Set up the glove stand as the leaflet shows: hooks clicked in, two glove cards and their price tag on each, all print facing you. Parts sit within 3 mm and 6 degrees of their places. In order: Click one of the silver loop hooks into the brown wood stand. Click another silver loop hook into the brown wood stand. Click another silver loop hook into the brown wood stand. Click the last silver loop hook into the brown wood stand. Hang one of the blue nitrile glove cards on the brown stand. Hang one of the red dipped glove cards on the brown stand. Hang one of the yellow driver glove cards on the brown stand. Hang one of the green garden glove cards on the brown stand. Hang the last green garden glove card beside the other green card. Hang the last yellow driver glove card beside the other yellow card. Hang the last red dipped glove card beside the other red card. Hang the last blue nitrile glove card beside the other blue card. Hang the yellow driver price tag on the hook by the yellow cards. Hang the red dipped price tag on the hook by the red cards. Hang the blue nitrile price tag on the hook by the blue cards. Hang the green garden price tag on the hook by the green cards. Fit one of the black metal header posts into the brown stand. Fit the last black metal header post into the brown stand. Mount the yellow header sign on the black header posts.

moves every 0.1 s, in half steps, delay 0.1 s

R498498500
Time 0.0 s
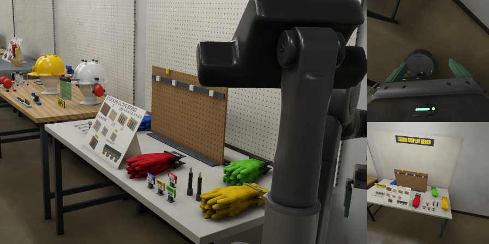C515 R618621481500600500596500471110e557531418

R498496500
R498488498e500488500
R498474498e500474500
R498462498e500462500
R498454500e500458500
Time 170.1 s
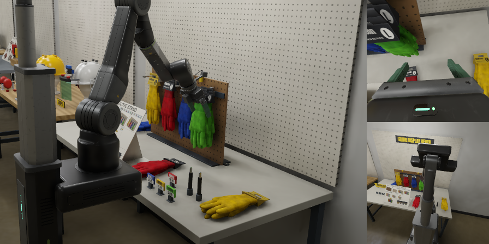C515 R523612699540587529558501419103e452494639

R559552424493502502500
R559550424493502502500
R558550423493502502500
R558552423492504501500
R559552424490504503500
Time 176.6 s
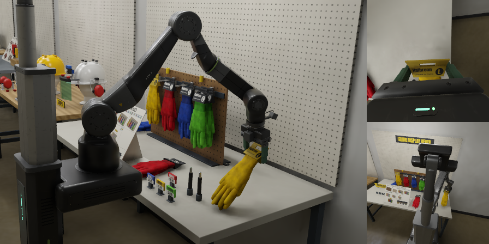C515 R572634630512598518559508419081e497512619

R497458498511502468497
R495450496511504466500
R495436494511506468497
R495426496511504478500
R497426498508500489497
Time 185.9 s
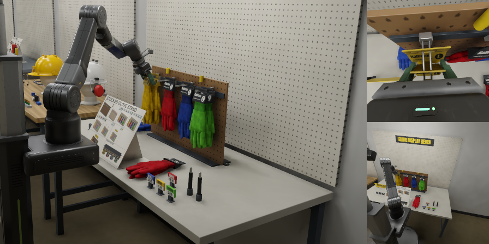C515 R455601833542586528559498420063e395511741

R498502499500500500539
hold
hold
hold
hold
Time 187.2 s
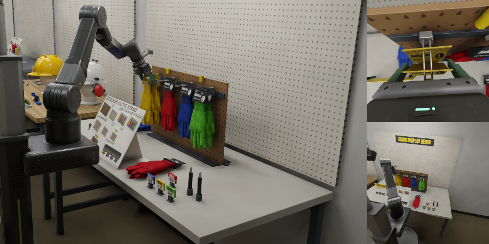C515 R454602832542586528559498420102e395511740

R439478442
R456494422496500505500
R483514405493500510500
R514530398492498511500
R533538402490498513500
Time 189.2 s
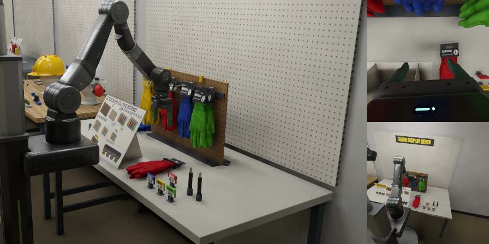C515 R479637744504600503564500424102e424506716

R543560422490498510500
R539572432491498508500
R530580443492500507500
R520580460495500504500
R511574476
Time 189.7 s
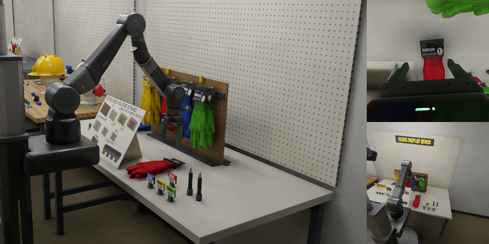C515 R490655724494600495565500424102e443519715

R503558490500500500500
R500538497500500500500
R498518499
hold
hold
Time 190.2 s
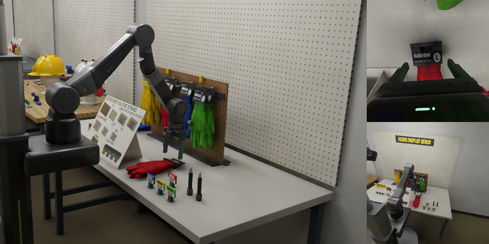C515 R491668721493600494565500424102e451529717

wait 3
R497498500
R498498503
hold
hold
R498500499
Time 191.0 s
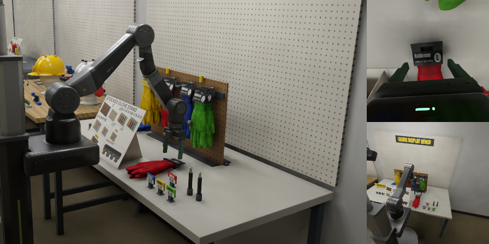C515 R491668722493600494565500424102e451528717

hold
R498508499
R498524499
R498536499500498497500
R498542499
R497540498500500500500
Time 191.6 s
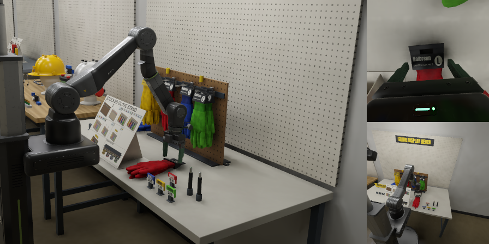C515 R491674721494600494566499425102e453532719

R500536500
R500524500
R497510500
hold
R498498499
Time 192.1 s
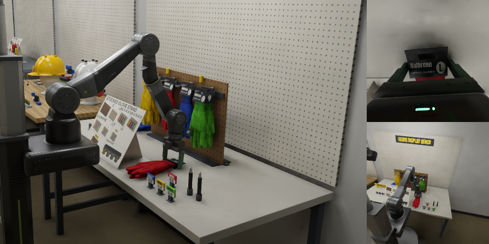C515 R491681721494600494566499424102e456538721

R500498500500500500497
hold
hold
hold
R498498499500500500497
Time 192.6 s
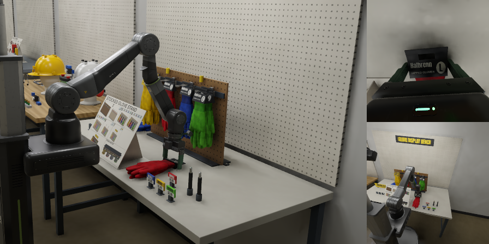C515 R491681721494600494566499424099e456538721

hold
R498498499500500500497
hold
R498500499501500498497
hold
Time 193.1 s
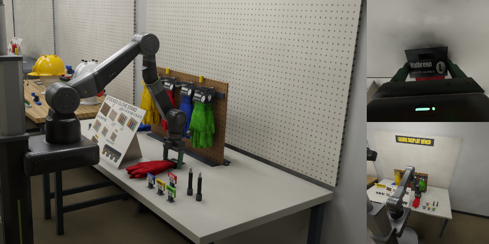C515 R491681721494600494566500424093e456538721

R498488499500500500497
R498470499501500498500
R497450500505500496497
R497432500508500496500
R498422499508500496497
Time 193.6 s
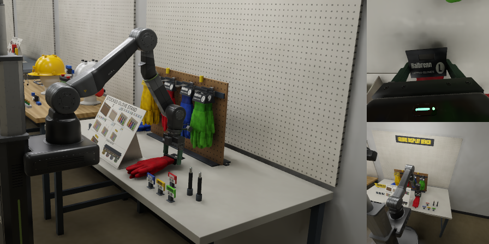C515 R491674721496600497565500424088e454533719

R498418499510500497500
R497420500510500497497
R496424499508500496500
R496428499508500496497
R496428499510500497500
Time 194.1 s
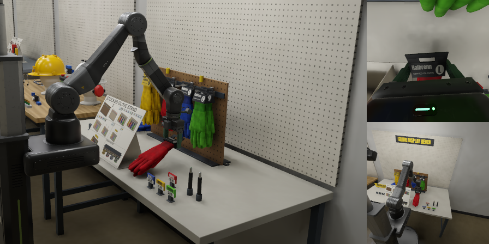C515 R490653721500600505566504425085e443517710

R497432498510500497497
R497436498509500494500
R497438498512500491497
R494440498517500488500
R494446498519500482497
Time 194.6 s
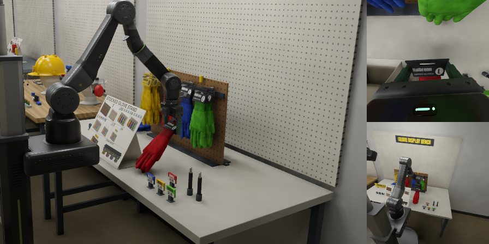C515 R490636721506599515566507425081e432505702

R498458499519500474500
R500466497519502472497
R498470496517502470500
R496462495514504471497
R496448495511504476500
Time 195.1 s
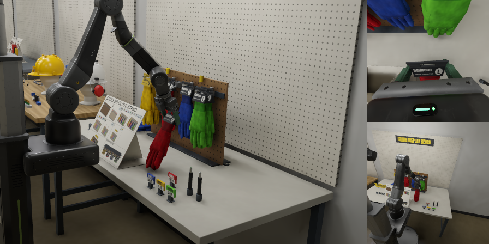C515 R490626721530591530567503425077e421497694

R498444496510502483497
R498454499508500489500
R498470499505500494500
R497486500501500498497
hold
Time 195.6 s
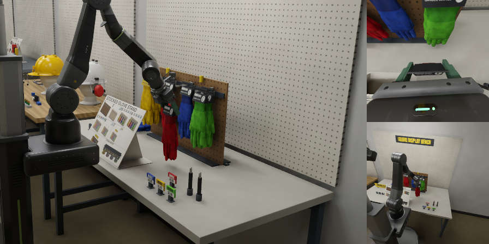C515 R489615720541584536565500424075e410491688

hold
R498500499500500500497
R496498505
R491494518
R484490538502500501497
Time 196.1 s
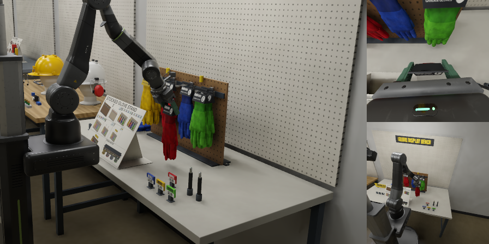C515 R489615721541584535565500424072e409491688

R477488558
R472484574503500502500
R467482588502498504497
R463480592504498505500
R462480594502498507500
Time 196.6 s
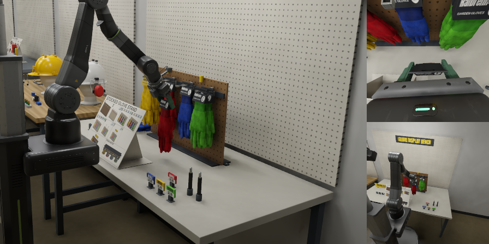C515 R483611740538585537566503425069e405491694

R462482594500500507497
R464482595497500508500
R463482592495502506500
R465480591495504504497
R466480589494504501500
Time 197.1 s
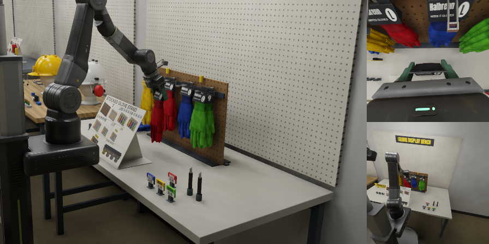C515 R474607765533588534565505424067e401492702

R466480589494506498500
R469482582495506494500
R475484571496506492497
R482486554499504494500
R487490538500502497500
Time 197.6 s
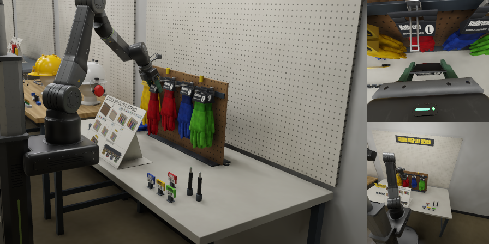C515 R467603787538588527561498420066e398495713

R492492521500502497500
R494496508501500498500
R497498500503500500497
hold
R501498496500500500500
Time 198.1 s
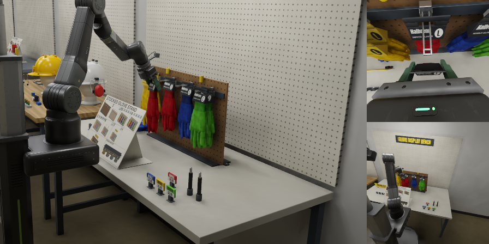C515 R465602792540588527560497420065e398496716

hold
hold
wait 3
R512496507
R527496518499500502500
R538498526
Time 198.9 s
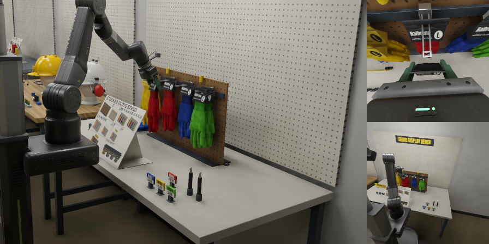C515 R467602793540588527560497420064e398497717

R543498530
R541498528
R535498524
R519498514
hold
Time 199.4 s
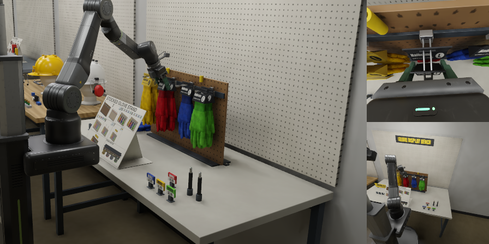C515 R478602800539588526560497420064e404502724

hold
hold
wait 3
R501498496
hold
R499498494
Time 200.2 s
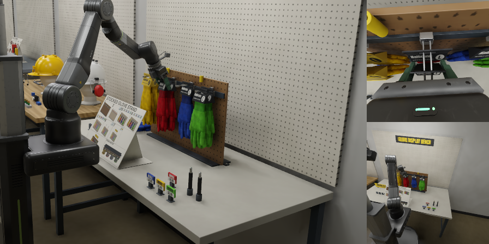C515 R478602800539588526560497420064e405502724

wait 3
R500498497500500500496
R498498499500500500539
hold
hold
R500498497
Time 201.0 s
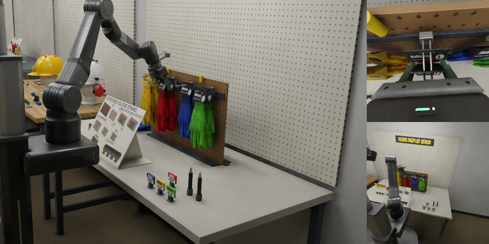C515 R478602800539588526560497420064e405502724

hold
hold
hold
hold
hold
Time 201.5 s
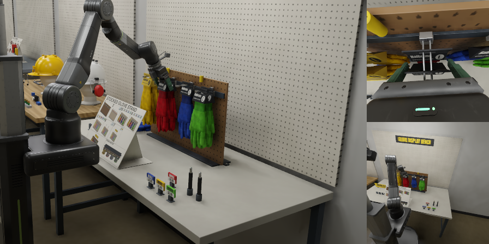C515 R478602800539588526560497420103e405502724

hold
hold
R490490490
R479478482
R464464471
R456454465
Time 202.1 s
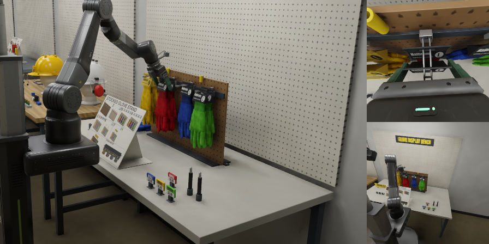C515 R476600799539588526560497420103e403501722

R460438470
R474428478
R487430488
R495440494
R497454498
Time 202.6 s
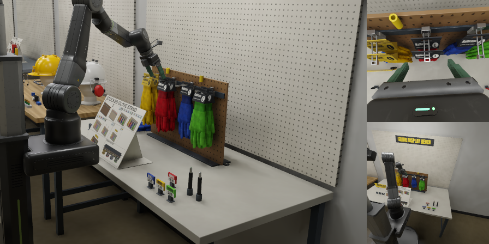C515 R468584793539588526560497420103e395493710

R498466499
R500482497
hold
R500498497
hold
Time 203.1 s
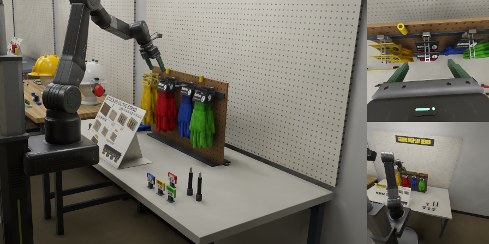C515 R468577793539588526560497420103e394492708

hold
B502506500
B504518500
B507531500
B510542500
B513551500
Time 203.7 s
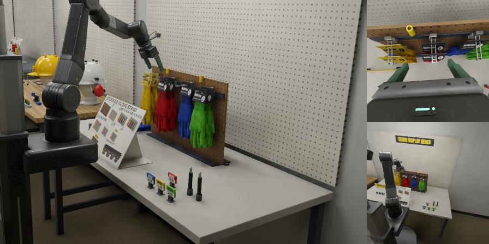C515 R464577801539588526560497420103e391492714

B514558499
B515562499
B515563500
B515561500
B513556500
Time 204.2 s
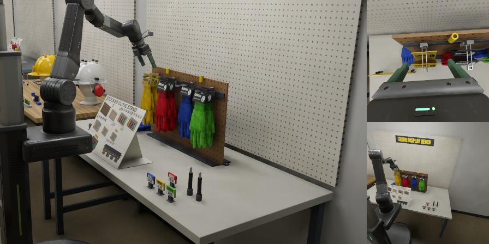C515 R452577832539588526560497420103e380492744

B512549500
B510540500
B507529499
B504516500
R499498494502500501500
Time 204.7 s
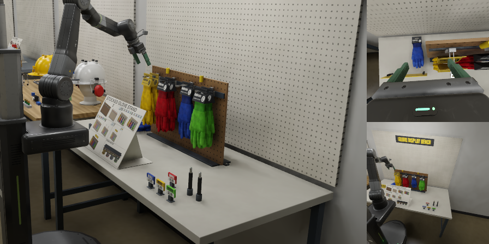C515 R444577852539588526560497420103e371492766

hold
hold
hold
hold
R500498497
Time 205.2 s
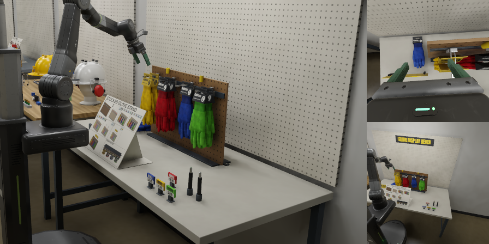C515 R444577853539588526560498420103e370492768

hold
hold
hold
R506484509
R512466524499500502500
R525448544
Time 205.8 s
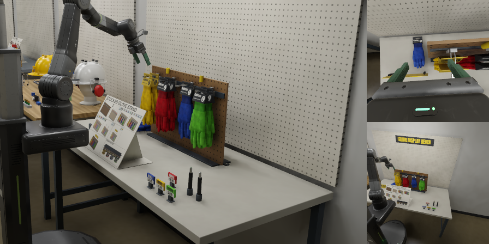C515 R444576853539588526560498420103e370492768

R535440561499500502500
R539444574499500504500
R545456583499500504500
R547482587498500503500
R546510586498500503500
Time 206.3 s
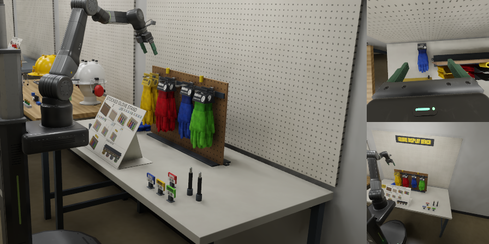C515 R454563871536590525560498420103e378500782

R538548573
R531578555500500503500
R523596537500500503500
R517602528500500503500
R512606521498500503500
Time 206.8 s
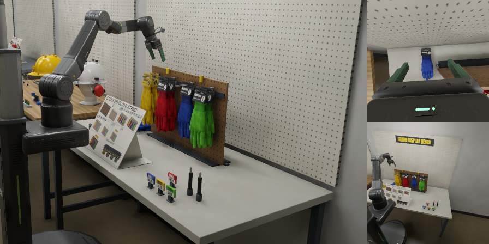C515 R464577889533592523560499420103e389518801

R511608518498502503500
R510608517500502503500
R508606516500500503500
R509606514
R511608516499500502500
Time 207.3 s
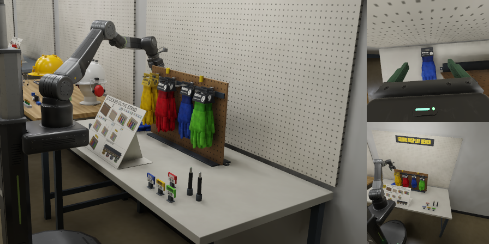C515 R467606894530593521559499419103e394531811

R511608516500500503500
R511606516500500503500
R513606512
R513606512499500502500
R514606511
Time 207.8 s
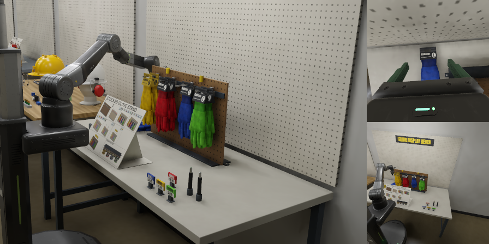C515 R471636899528594521559500419103e400548819

R514604511
R514594508
R512578507
R509558504
R506538502
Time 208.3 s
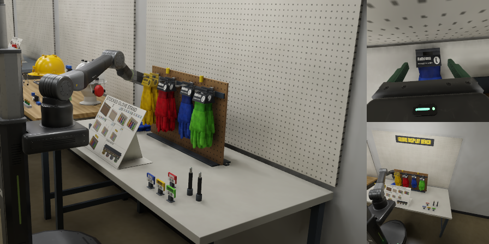C515 R474662902528594520559500419103e404570825

R504518498
hold
R500498497
hold
R500500497
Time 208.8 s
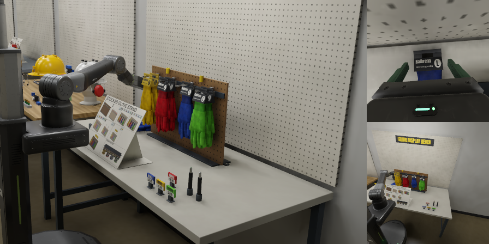C515 R475668903528594520559500419103e405576826

R498516496
R498532496498500499500
R498542496
R500542497
R500538497
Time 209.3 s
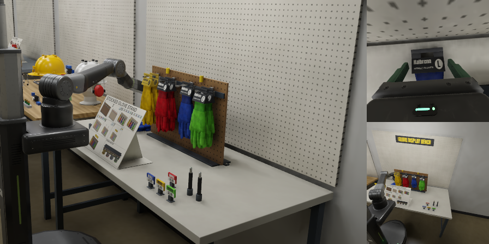C515 R475675903528594519559499419103e405580826

R500530497
R498516499
R500504497
hold
R500498497500500500497
hold
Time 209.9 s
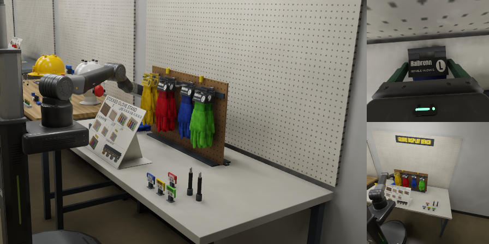C515 R475681903528594519559499419103e405586827

hold
R500498497500500500497
hold
R500498497500500500497
hold
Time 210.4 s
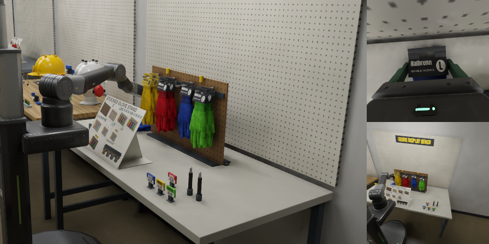C515 R475681903528594519559499419094e405586827

R500498497500500500497
hold
R500498497500500500497
hold
R500498497500500500497
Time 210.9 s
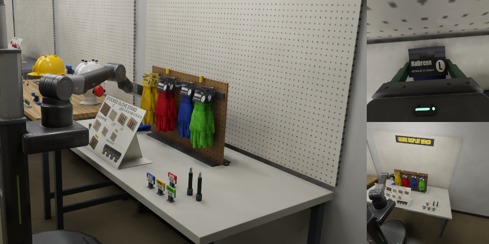C515 R475681903528594519559499419091e405586827

hold
R500498497500500500497
hold
R500498497500500500497
hold
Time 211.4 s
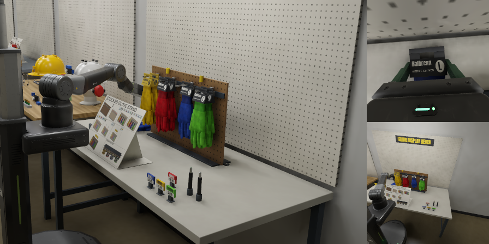C515 R475681903527594519559499419087e405587827

R500498497501500498497
hold
R500498497498500499497
hold
R500498497500500500497
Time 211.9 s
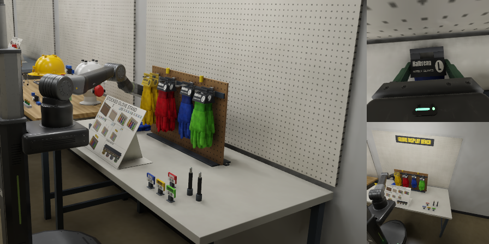C515 R475681903528594519559498419083e405586827

hold
R500498497500500500497
R500498497
R500498497500500500497
hold
R500498497500500500497
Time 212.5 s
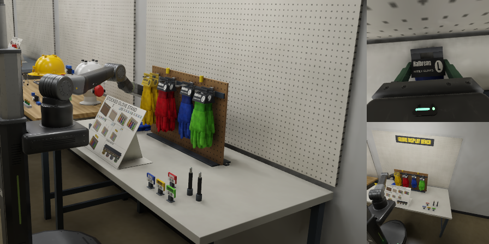C515 R475681903528594519559499419079e405587827

hold
R500498497500500500497
hold
hold
R500498497501500498497
hold
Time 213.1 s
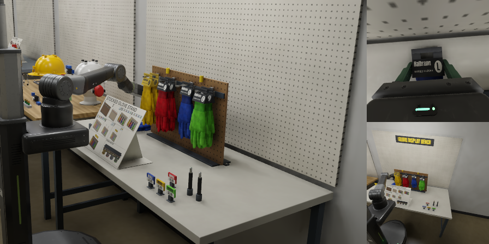C515 R475681903528594519559499419075e405587827

R500494497500500500500
R496478495499500502497
R495456494496500505500
R492432491495500506497
R490416490494500508500
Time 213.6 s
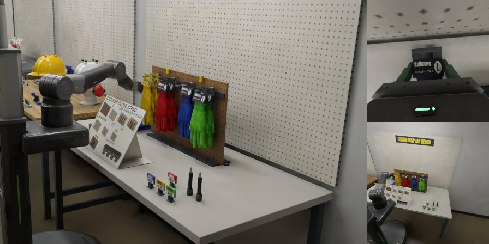C515 R474675902526595518559499419072e405583827

R485410486494500508500
R480414483493502510497
R476418479493500510500
R471420476494500511500
R467424471494500511497
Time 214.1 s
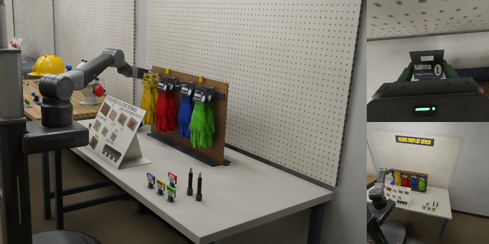C515 R469653899518598512559499419070e404566824

R463428470493500510500
R459434467494500508500
R456438465495500506497
R455444464501500498500
R455450464507502490500
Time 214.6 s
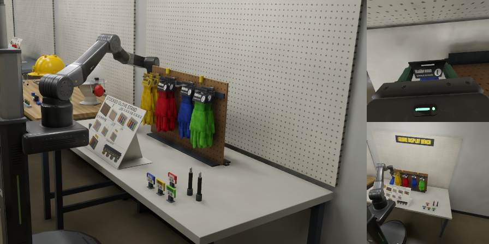C515 R459636891512599508559500419067e399547819

R456458465514502481497
R459464465519500474500
R457470463520500473500
R459470465520500473500
R461460471517500478497
